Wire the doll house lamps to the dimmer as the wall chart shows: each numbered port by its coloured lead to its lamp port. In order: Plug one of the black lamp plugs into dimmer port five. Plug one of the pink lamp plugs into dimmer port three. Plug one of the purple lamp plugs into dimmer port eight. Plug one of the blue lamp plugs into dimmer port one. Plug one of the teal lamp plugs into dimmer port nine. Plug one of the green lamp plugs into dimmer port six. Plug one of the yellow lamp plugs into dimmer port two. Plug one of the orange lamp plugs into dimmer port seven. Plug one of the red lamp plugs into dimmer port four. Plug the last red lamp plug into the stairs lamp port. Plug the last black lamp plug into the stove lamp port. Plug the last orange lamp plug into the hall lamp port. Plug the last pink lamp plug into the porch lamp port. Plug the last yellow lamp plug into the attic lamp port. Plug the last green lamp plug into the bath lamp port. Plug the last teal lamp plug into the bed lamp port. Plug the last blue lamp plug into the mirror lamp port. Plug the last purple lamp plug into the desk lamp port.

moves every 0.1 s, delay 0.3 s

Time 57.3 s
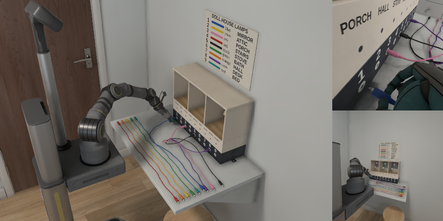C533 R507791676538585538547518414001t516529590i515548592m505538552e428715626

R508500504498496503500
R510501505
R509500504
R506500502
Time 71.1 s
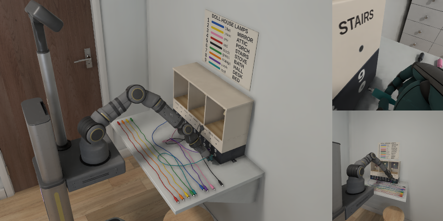C533 R555791588537585537547517413002t515529590i516547592m505538552e462698596

hold
hold
R503500503500501501500
R507500505499502502500
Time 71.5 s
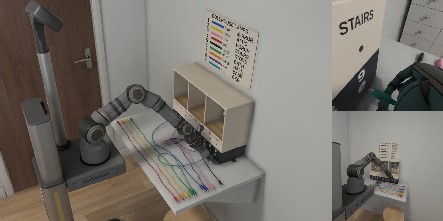C533 R555791588537585537547517413002t516528590i516547592m505538552e462698596

R509500505499502502500
R508500504
R505500503
Rt501508497i501492495m500500501
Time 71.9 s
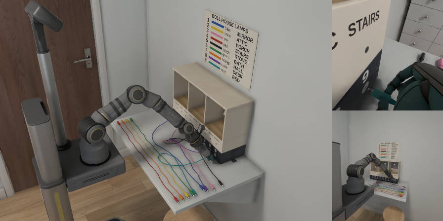C533 R557791590536586536545517412002t516528590i516547592m505538552e463700596

Rt501509496i501490494
Rt502511495i503489493
Rt502513494i502487491
Rt502514493i500485489
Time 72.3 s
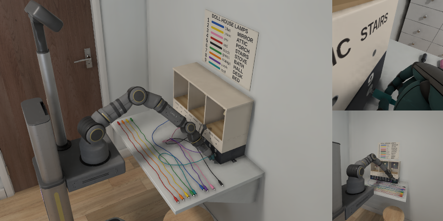C533 R557791590536586536544517412002t515528590i516547592m505538552e463701596

Rt503516492i504485489
hold
R502500501
R503500502t503515492
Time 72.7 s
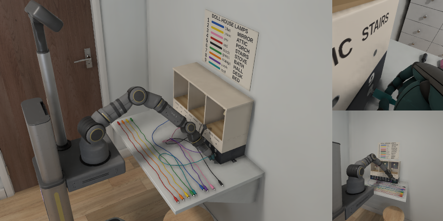C533 R558791590537586536544517412001t515529590i515547591m505538553e464701596

R505500504500500500500
R507499505
R508499505
R508499506
R508499506
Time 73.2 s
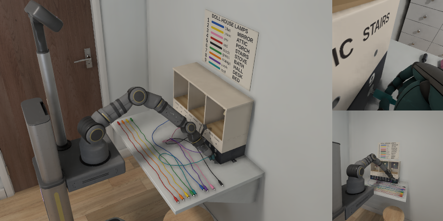C533 R558792590536586535544517412001t514529590i515547591m505538553e464702596

hold
R504500504
R499499501
R496500500
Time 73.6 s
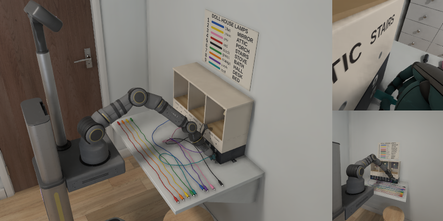C533 R559791591536586535544517412001t514529589i515548591m505538553e465703596

hold
R498499500
hold
R499499500
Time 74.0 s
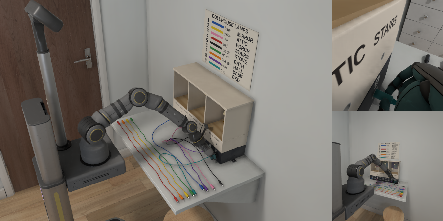C533 R559791591537586536544518412001t515529590i515547591m505538553e464702596

hold
Rt502509496i502490494
Rt500502499i500498499
Rt500499500i500501500
Rt499498500i499501500
Rt500498500i500501500
Rt500497500i500502499
Rt500496500i500503499
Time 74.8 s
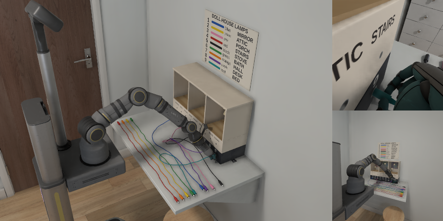C533 R559791591536586536544517412004t515527590i515550592m505538553e464702596

Rt500498500i499503499
hold
Ri500502500m500499504
Rm500498506
Ri500501501m500498506
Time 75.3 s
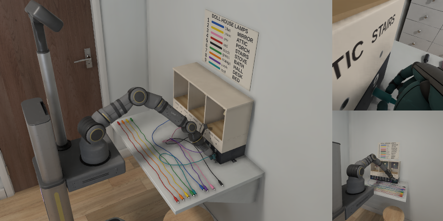C533 R559791591536586536545517412008t515524590i515553591m505538553e464702596

Rt499500501m500500505
Rm500500504
hold
Rm500500502
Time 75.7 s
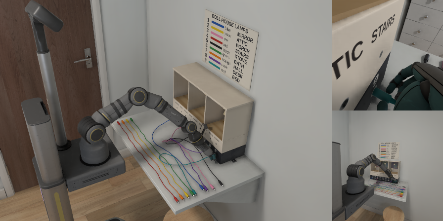C533 R559791591536586536544517412008t515525590i515554592m505536559e464702596

R497496499
R491485499500499500500
R481476501501495500500
R466474509501488500500
R454478516501482500500
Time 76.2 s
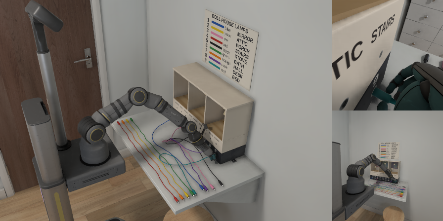C533 R558791591536586536544517412008t514524591i515554592m505536562e463700596

R447483524501479500500
R446487528501477500500
R447491532501477501500
R449495536501477501500
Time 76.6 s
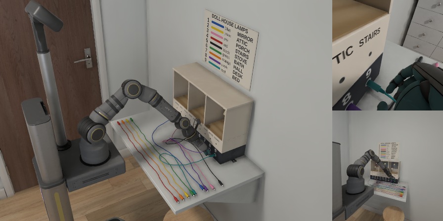C533 R546782595531585541557518420008t514525591i515554592m505536562e453686595

R451499540501478501500
R452501543501478501500
R453502544502478500500
R453502543502478500500
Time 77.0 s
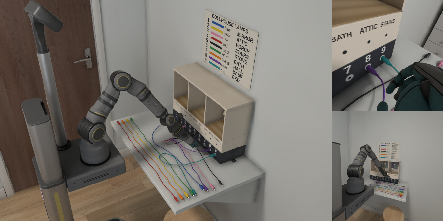C533 R525779608517585550578519441008t514525591i515554592m505536562e443677594

R454502543502478500500
R454502543501478501500e484495503
R454503544501478501500e484497504
R454502544501479500500e486498505
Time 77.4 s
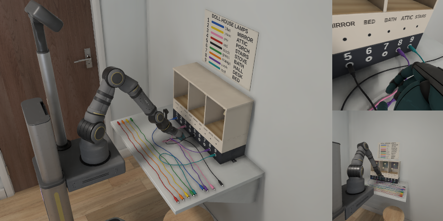C533 R510780622505584554590519461008t514525591i515554592m505536562e436674594

R454502544502479500500e488499504
R454502543502479500500
R454503544501478501500
R454503544501478501500
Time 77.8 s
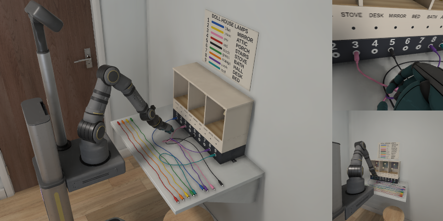C533 R494781638491584554597519486008t514525591i515554592m505536562e431673596

R455503543501479500500
R455505541502480500500
R456508539501482500500
R458510537501484500500e491510518
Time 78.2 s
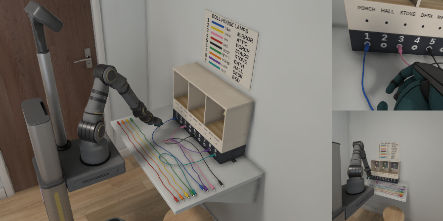C533 R477782653477583551597520512008t514525591i515554592m505536562e428674598

R459513534501485500500e490512520
R461514531501486501500e490513519
R465513527501488501500e492513517
R473510521501491500500e493511513
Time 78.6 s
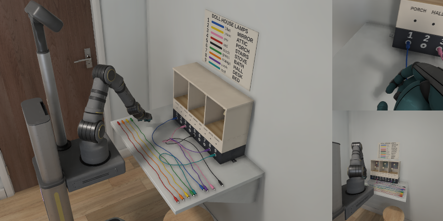C533 R461785667467583546593519533008t514525591i515554592m505536562e425677604

R484506512501495500500
hold
hold
hold
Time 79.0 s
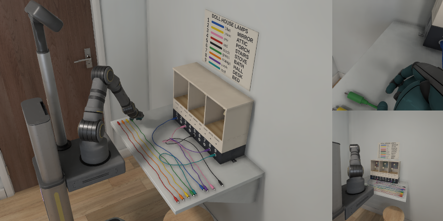C533 R449789676460582541587519545008t514525591i515554592m505536562e423681609

hold
hold
hold
R502499499
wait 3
R495504509
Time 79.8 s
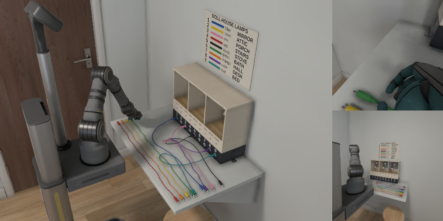C533 R449790677460582541587519546008t514525591i515554592m505536562e423681609

R491508517
R489513520
R493515517
R499514511501500499500
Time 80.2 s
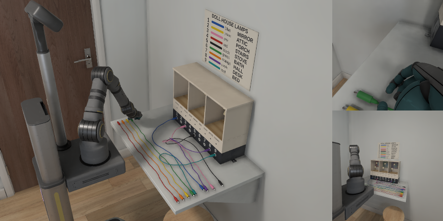C533 R447791681460582541587519546008t514525591i515554592m505536562e422683611

R505512507502500497500
R507508504504500493500
R507505504506500490500
R507503503506500488500
